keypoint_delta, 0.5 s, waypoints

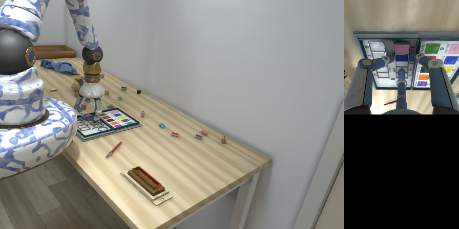R -263 490 1018, 0 100 -1, 98 1 22, 37, tips 0 -27 146, 24 13 146, -22 13 146. Base. Camera 517, 5 40 92, 99 -12 0

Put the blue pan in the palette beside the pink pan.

R500492500495499499504499501t500500500i502502500m500500500 B500500500
